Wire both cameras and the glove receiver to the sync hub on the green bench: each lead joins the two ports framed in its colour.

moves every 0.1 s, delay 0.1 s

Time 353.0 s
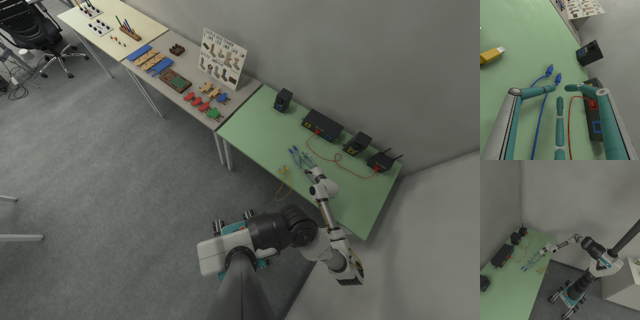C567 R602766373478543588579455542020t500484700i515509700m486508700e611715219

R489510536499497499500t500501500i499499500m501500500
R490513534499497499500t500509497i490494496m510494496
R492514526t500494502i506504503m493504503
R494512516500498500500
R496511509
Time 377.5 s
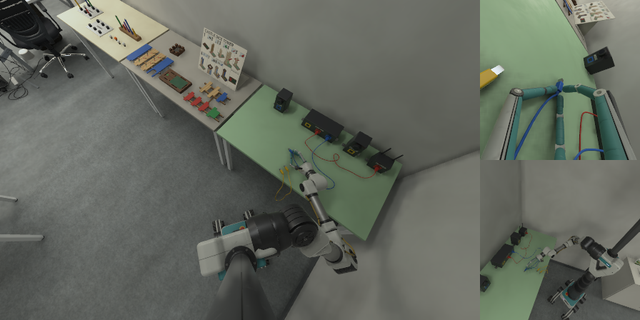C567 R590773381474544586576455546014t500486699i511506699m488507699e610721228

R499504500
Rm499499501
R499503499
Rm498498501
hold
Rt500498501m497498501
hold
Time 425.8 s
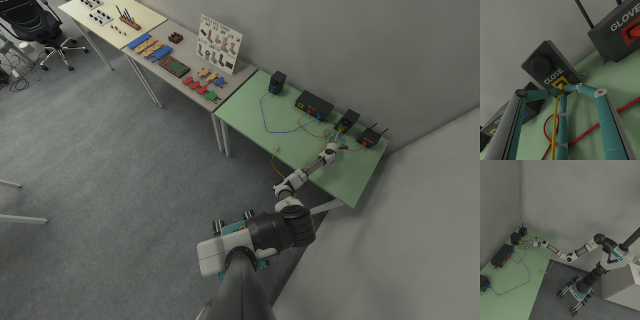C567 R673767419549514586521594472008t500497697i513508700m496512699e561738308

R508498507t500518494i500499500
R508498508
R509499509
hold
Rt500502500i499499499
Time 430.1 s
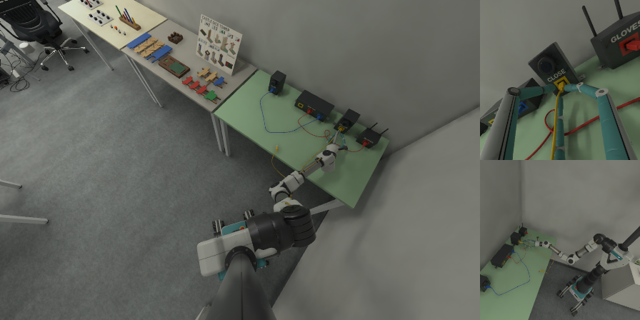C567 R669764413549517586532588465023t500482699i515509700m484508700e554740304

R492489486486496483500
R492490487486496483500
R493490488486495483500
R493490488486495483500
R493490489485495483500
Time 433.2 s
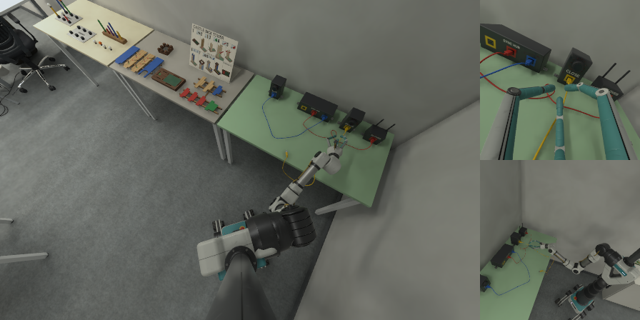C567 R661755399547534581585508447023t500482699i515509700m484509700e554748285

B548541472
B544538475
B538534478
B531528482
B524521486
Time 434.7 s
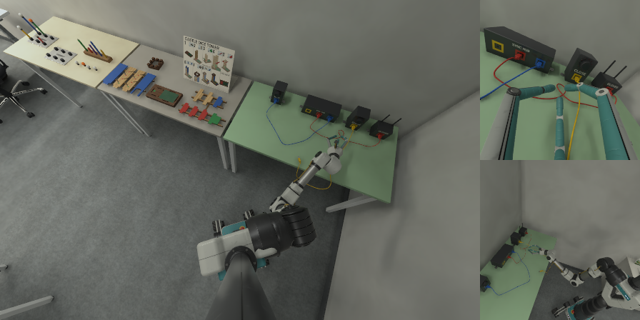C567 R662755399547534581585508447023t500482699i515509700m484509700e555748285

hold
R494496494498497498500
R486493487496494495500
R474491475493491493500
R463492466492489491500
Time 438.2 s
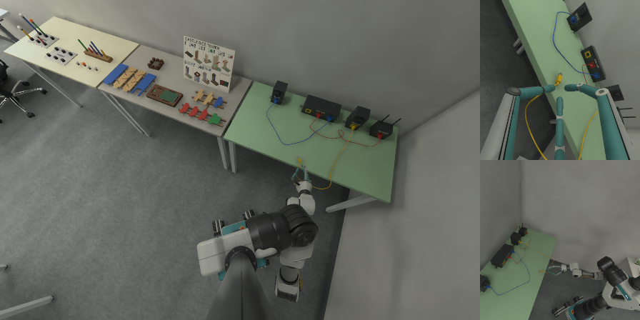C567 R598765350518547587589456506023t500482699i515509700m484509700e553734202

R501500509t500504500i497498500m504498500
R503503518500499500500t500510497i487493495m513493495
R505507530500498500500t500501500i498499500m502499500
R506511535499497500500t500505499i493496498m507496498
R506514532499497500500t500515494i482490492m518490492
R505515525499497500500t500499501i503502501m497502501
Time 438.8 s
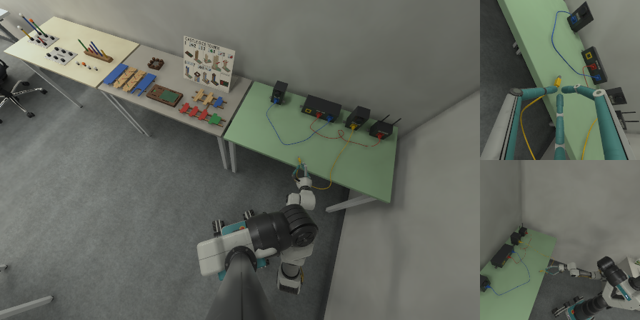C567 R600767357516547587589456507009t500487698i509505698m491505698e557738209

R503514515
R501511509m493505503
R499509504500499500500
R499508502
R499506500
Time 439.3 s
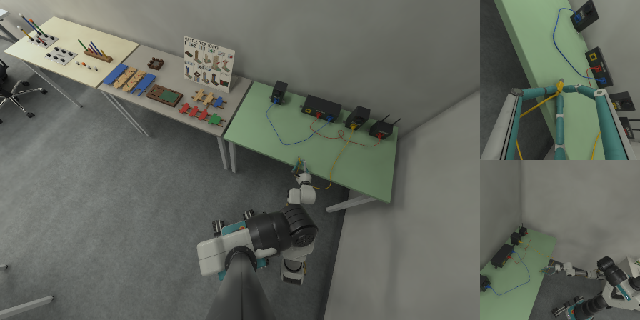C567 R601773364514547587589456510014t500486699i511507699m488507699e561741215

R499505499
hold
hold
Rm498498500
Rt500498501
Rt500497501m497498501
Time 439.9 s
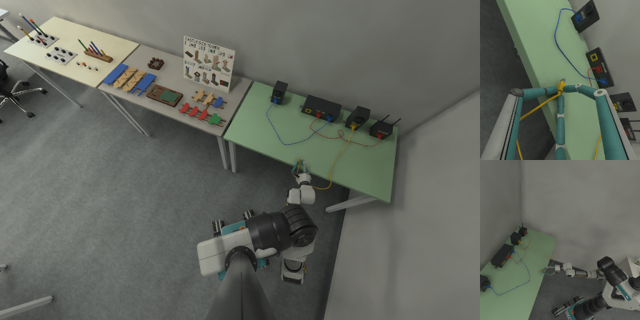C567 R601774365513547587589456510013t500488699i512507699m490508699e562741215

hold
Rm496498501
Rt500496501
Rt500503500i496498500m503496500
R500504499t500504500
Ri500499500m503496500
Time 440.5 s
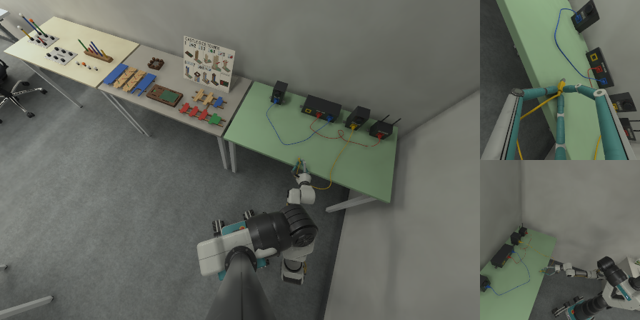C567 R601774365513547587589456510011t500489699i511507700m491507700e562741215

Rt500501499i496496498m503496498
Rt500505498i490493496m508493496
Rt500507497i486492494m511491494
Rt500508497i487492495m511491495
hold
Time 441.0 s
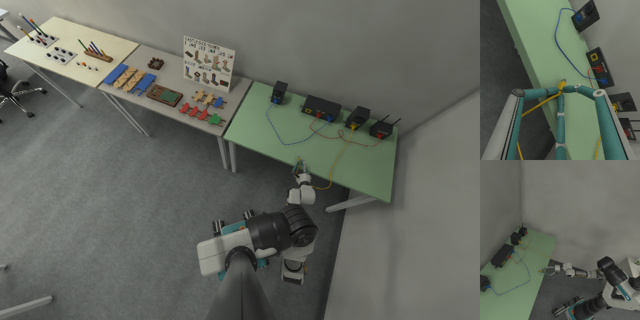C567 R601775365513547587589456510008t500491698i510507699m493507699e562741215

hold
hold
hold
hold
Rt500506499i503502500m506495498
hold
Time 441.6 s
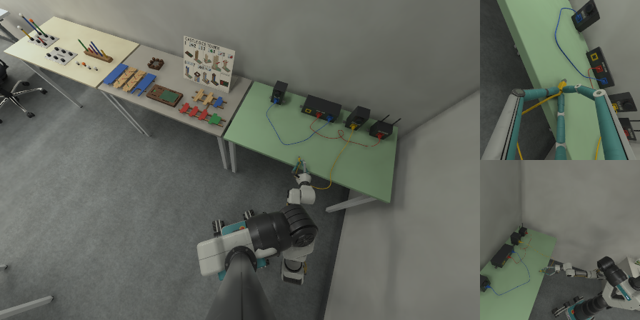C567 R601775365513547587589456510007t500492698i510507699m493507699e562741215

Ri503502500
Rt500504499m505493497
Rt500503499i499499499
Rm505492497
hold
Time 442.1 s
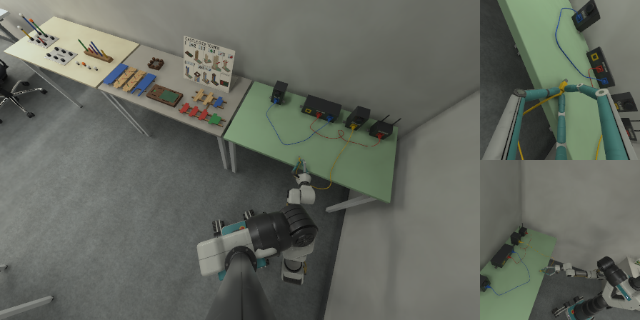C567 R601775364513547587589456510009t500493698i513509699m494508699e562741215

hold
hold
hold
R500497499i497498501
R500492499
R500481500
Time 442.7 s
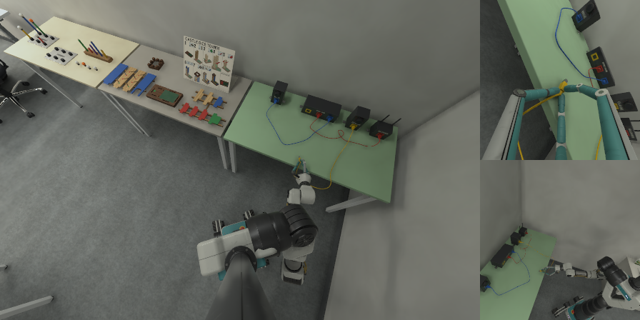C567 R601775364513547587589456510009t500493698i513508700m493507699e562741215

R499472500i497498500m506494497
R499470500t500505498i497498499
R499476499i497499498
R499484500
R499490500
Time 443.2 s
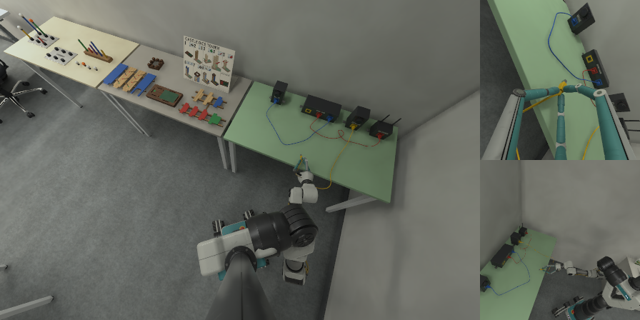C567 R601766364513548587589456511008t500492698i511508700m493507699e563740214

hold
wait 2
R499498500
hold
hold
B503498500
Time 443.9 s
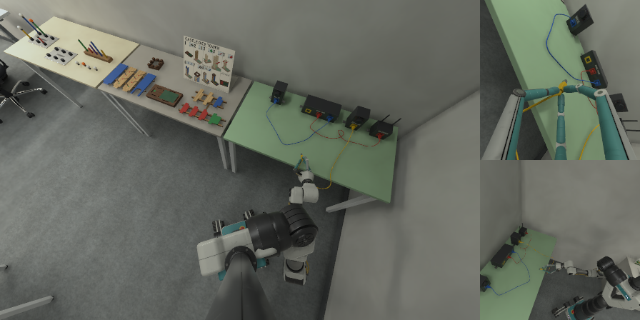C567 R601764364513547587589456510008t500492698i512508699m493507699e564740215

B513491500
B526482499
B538473499
B543469499
B543469499
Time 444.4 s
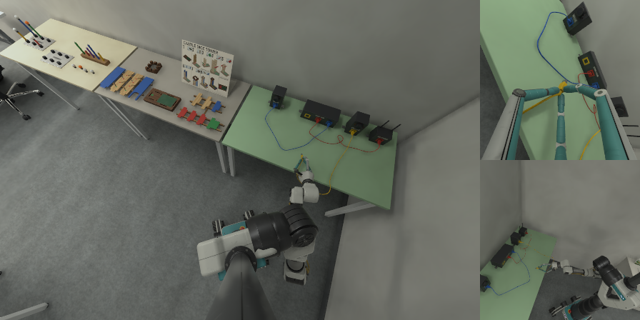C567 R603763365513547587589456510008t500492698i511508699m493507699e566740213

B536475499
B525483499
B511494500
hold
hold
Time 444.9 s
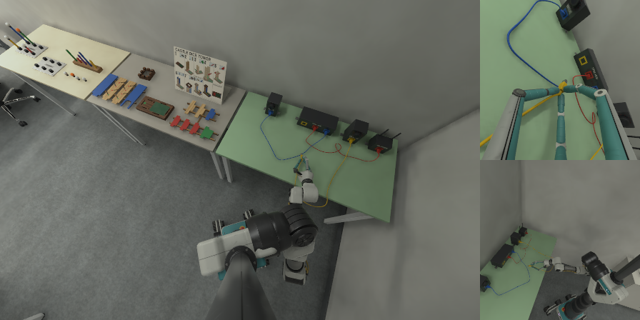C567 R599765363513548587589456511008t500492698i511508699m493507699e560740213

hold
hold
hold
hold
hold
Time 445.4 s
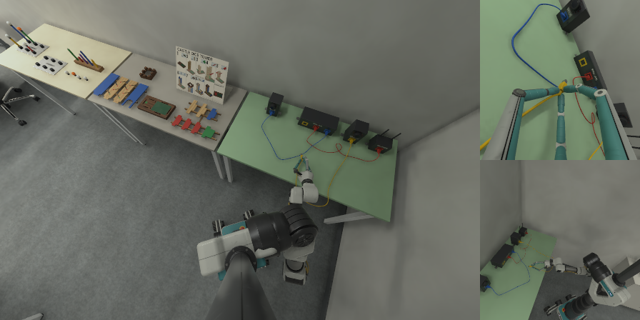C567 R601764364513547587589456510008t500492698i511508699m493507699e564740215

hold
hold
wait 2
R499491501502502504500
R500484503504503509500
R500477507506505515500
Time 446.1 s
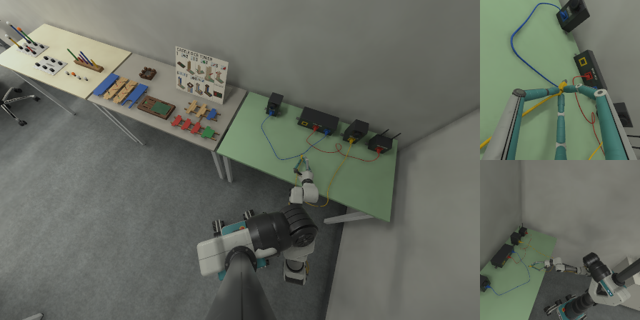C567 R601764364513547587590457510008t500492698i511508699m493507699e564740215

R501476511507506518500
R501479516508507521500
R501482519508507522500
R501486522508507523500
R502489524508507523500
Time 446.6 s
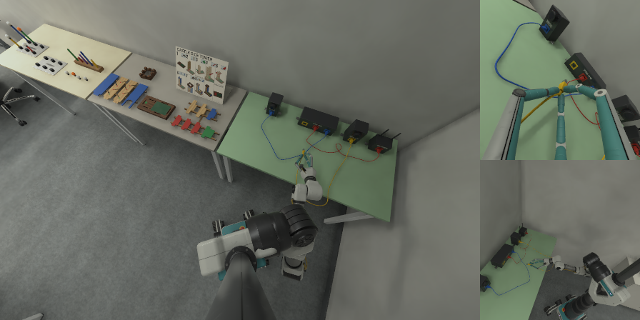C567 R601755369509542590598480499008t500492698i511508699m493507699e563743220

R502492526508506523500
R503495527507506523500
R503497528507505523500
R503498528507505523500
R503500529506505524500
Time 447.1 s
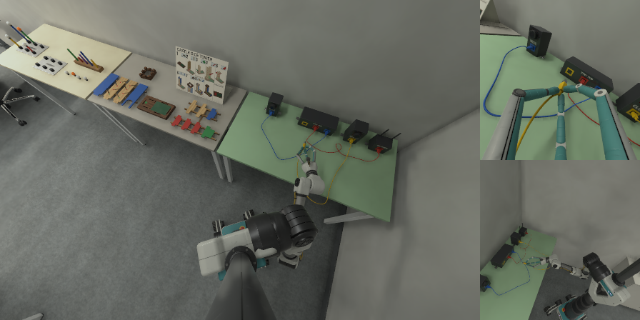C567 R602752380505534594599513490008t500492698i511508699m493507699e560748231

R503502529506505524500
R504503530506504524500
R504505530506503524500
R504505530506503524500
R505507530505503524500
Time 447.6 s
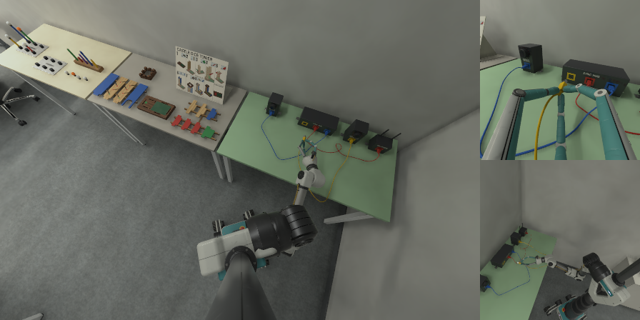C567 R603753392500527596588546487008t500492698i511508699m493507699e559751244

R504508530505503524500
R505510530504502525500
R506511529504502525500
R507513529504501525500
R507515529504501524500
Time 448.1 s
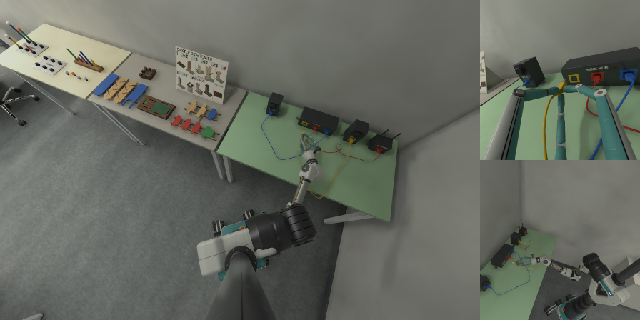C567 R605756405495520598566574488008t500492698i511508699m493507699e560752256

R508516528504501524500
R507515524503500521500
R507513520502500518500
R505510514501500513500
R503507508501500509500
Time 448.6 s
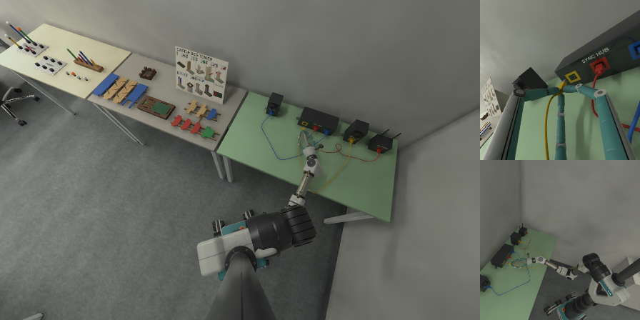C567 R608763416490513599539592492008t500492698i511508699m493507699e564751266

R501503504
R500501501500500503500
R500499500
hold
hold
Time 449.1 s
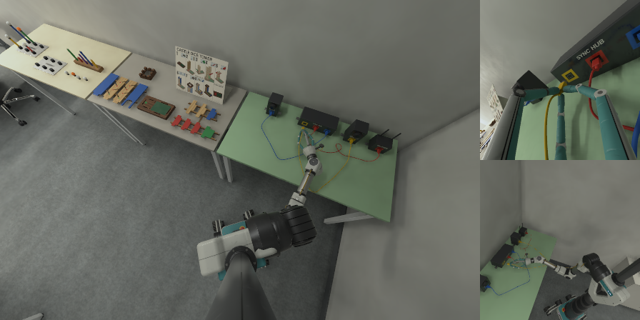C567 R609765419489511599530595492008t500492698i511508699m493507699e565750269

hold
hold
hold
hold
R500497498
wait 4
R503500503501500499500i501500500
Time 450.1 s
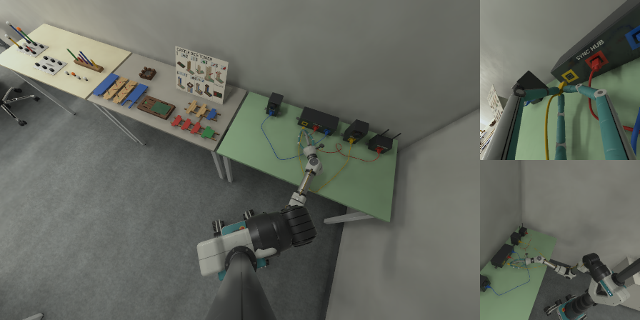C567 R609765418489512599530595492008t500492698i511508699m493507699e565750269

R506501506
R508502509501500498500
R508501509i499499500
R505501507500501498500
R504501506500501498500i498498500
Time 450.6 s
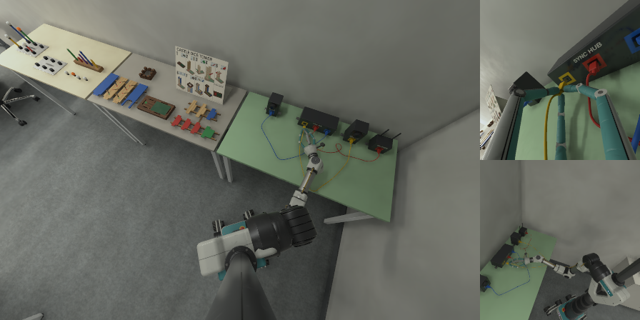C567 R611766421489511599532595493009t500492698i512508699m493507699e568749272

R501500505
R500500505
R498500505
R498500504
R498500504
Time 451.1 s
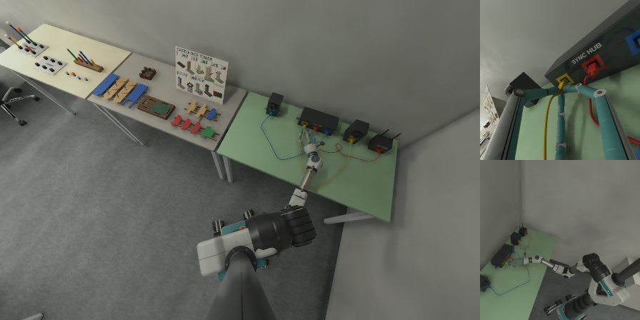C567 R612767424490511599533594493008t500492698i512508700m493507699e568749275

R498500503
R498500503
R498500503
R499499503
hold
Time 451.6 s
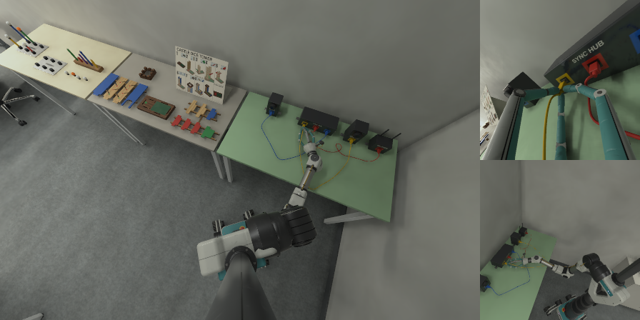C567 R612767425490511599533594493008t500492698i512508700m493507699e568748276

R500498503500502500500
R500497503500504500500
R500497504500508500500
R499497504501511500500
R498497503501514500500i500501499
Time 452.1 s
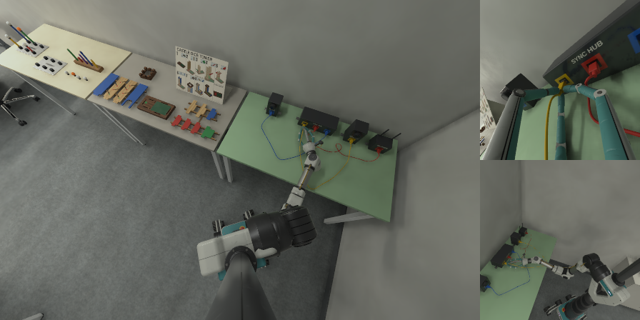C567 R612767427495511599533594491008t500493698i512508700m493507699e566749277

R497497502501515500500
R497496501500515500500i500501498
R496497501500515500500i500500499
R497497501500515500500t500504499i500500501
R497497501500515500500
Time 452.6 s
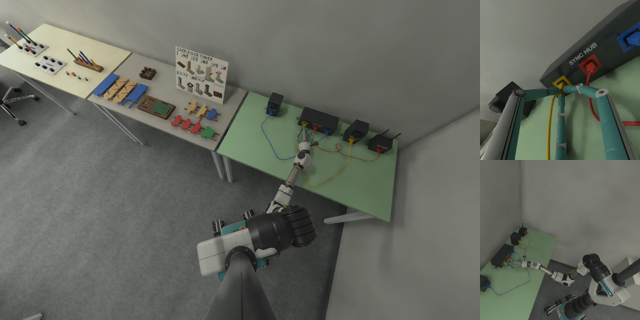C567 R613767427515511598531594485009t500493698i512509698m493508699e550750280

R498497501500511500500
hold
hold
R501498500
hold
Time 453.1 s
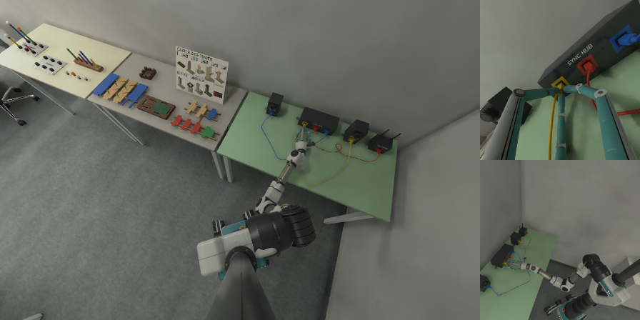C567 R613767427525511596529594481009t500493698i512509700m493508699e537748286

hold
Rt500512499m514485493
Rm514485492
Rt500510498i500499500m514484492
Rm514482492
hold
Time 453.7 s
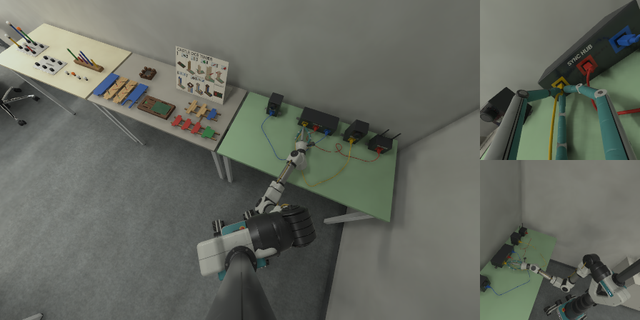C567 R613767427526511596529594481008t500496699i512508700m494510699e537748286

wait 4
R501498504
R502498506
R503498507
R504497508
R504497510
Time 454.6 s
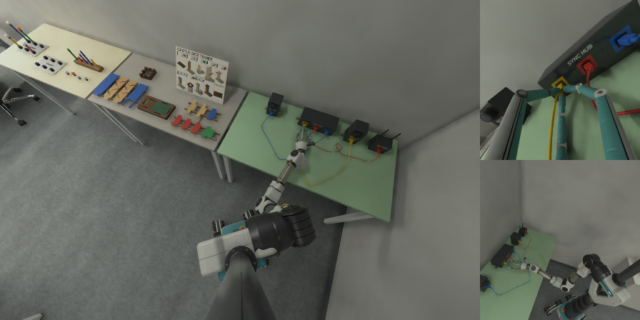C567 R613767427526511596529594481007t500496699i512508700m494510699e537748287

R505497511t500508498
R505497512
R506498510
R506497510
hold
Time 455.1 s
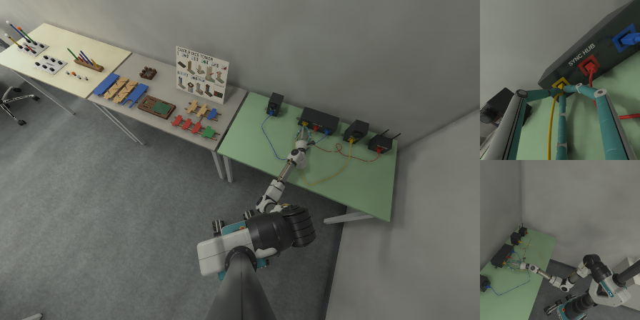C567 R614767429525511596528594481007t500496698i512508700m494510699e539748289

Ri498500499
hold
hold
R505498506i497499499
R504498502
R502499499
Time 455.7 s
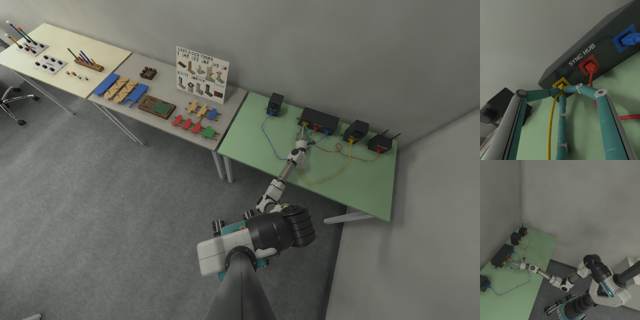C567 R615767430525512596528594481007t500497698i512508699m494511699e540748289

R501499496
R501499496
R500498496
Rt500510497i502500501
R500497497
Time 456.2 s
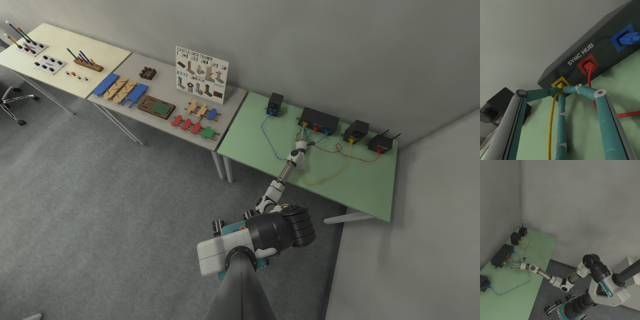C567 R613767427526511596528594481006t500494699i510508698m494508699e537748286

hold
hold
hold
Rt500494499i498498500m495498500
R500498498t500487499i503501500m489501500
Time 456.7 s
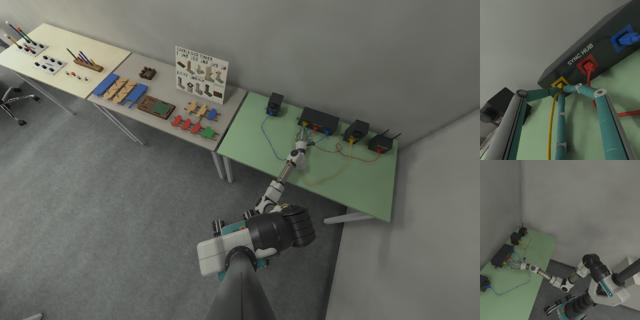C567 R613767427526511596528594481007t500494700i512508699m495508699e536748286

Rt500480499i508504500m482504500
R498498499t500482500i513507500m481508500
R498498498t500485500i514508500m485509500
R497499497t500491501i511506500m488510500
R497500494t500496501i507504500m490510500
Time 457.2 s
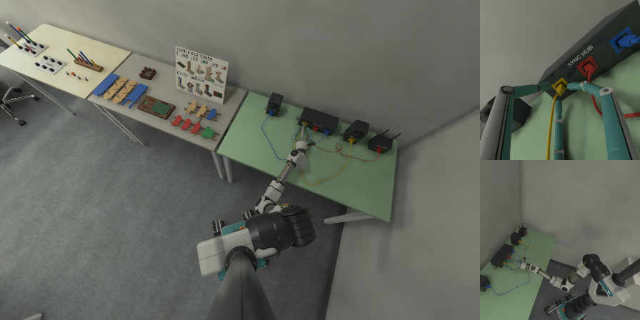C567 R613766427526511596528594481044t500469699i524514699m474511699e536748286

R497500492i504502500m492509500
R496499490499499497500m495508500
R496498488498499493500i502501500m497507500
R495496485495498488500
R495494482493497483500i501500500m499506500
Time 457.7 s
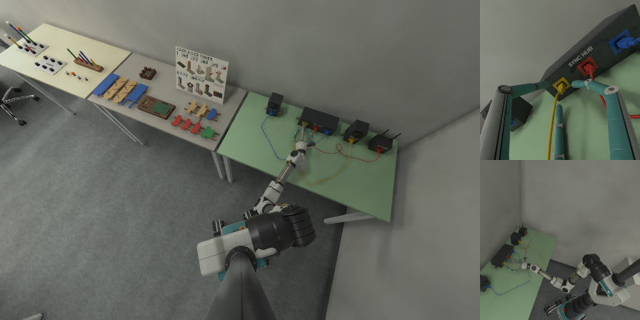C567 R612766425526512596530593480059t500465700i531518699m466517699e534748285

R494493481491496480500i499499500m500505500
R494492482491496478500m501504500
R495491483490496478500m501503500
R496491485490496478500m501501500
R496491486490496478500m501499500
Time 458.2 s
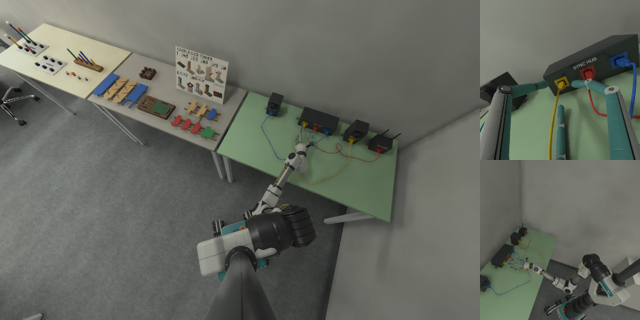C567 R610763418525517595553580472059t500465700i530517699m468522699e532749279

R496490487491495479500m501497500
R496491487491495479500m501496500
R496490488491495479500m501497500
R496490489490495479500m501498500
R496491489490494480500
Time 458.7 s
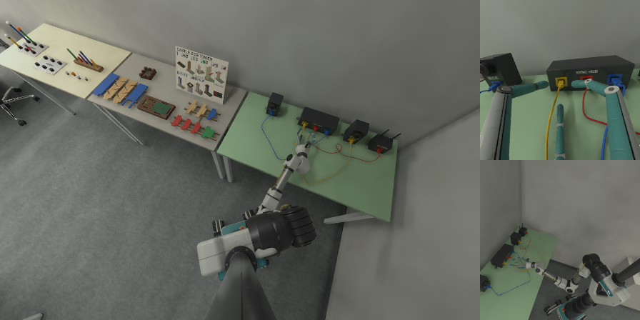C567 R609761413525522594576556467058t500465700i530517699m469518699e533751273

R497491489490494480500
R498492489490494480500e517504485
R497491490491494480500
R496491488490493481500
R494485483489494484500
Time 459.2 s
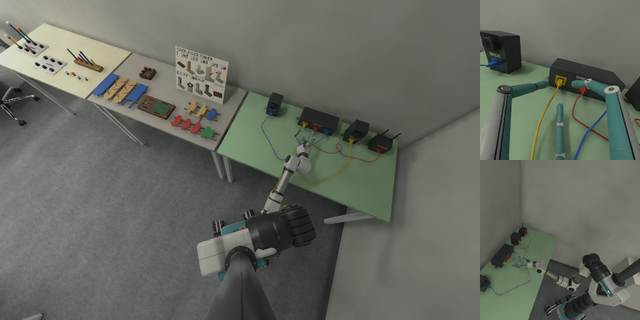C567 R608758409525529593591527467057t500465700i530517699m470517699e537752268

R492479477488495489500
R490472476487497494500
R489470478487498499500
R492472484489499501500
R495477490492500502500
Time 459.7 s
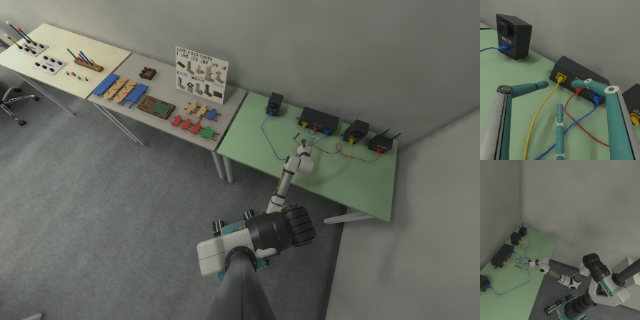C567 R605751401524540588595508471057t500465700i530517699m470517699e541752265

R497484494495500502500
R498490497
hold
R499497499
hold
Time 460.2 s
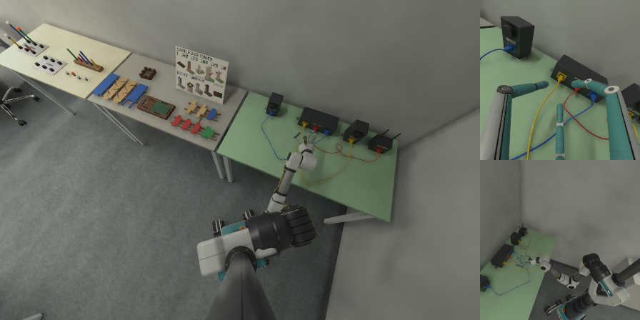C567 R604745398523547585595508470057t500465700i530517699m470517699e542752268

hold
hold
hold
hold
hold
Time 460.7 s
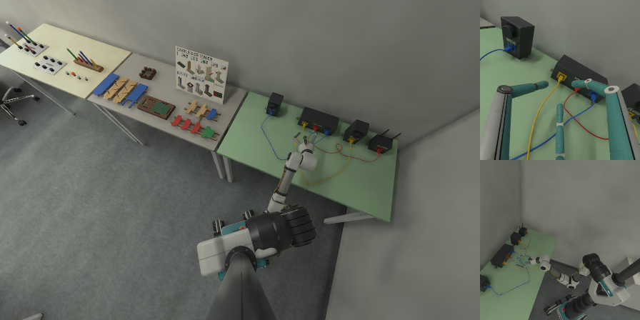C567 R604745398523547585595508470057t500465700i530517699m470517699e542752269

hold
hold
hold
hold
hold
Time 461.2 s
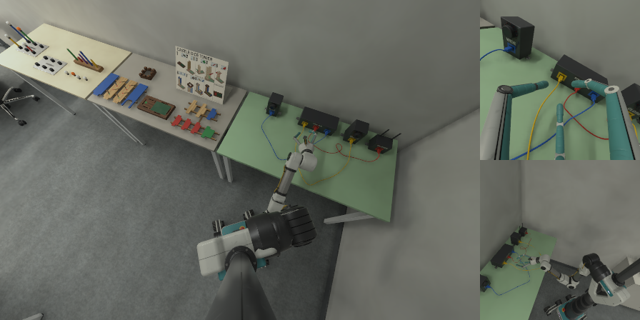C567 R604745398523547585595508470057t500465700i530517699m470517699e542752269

done
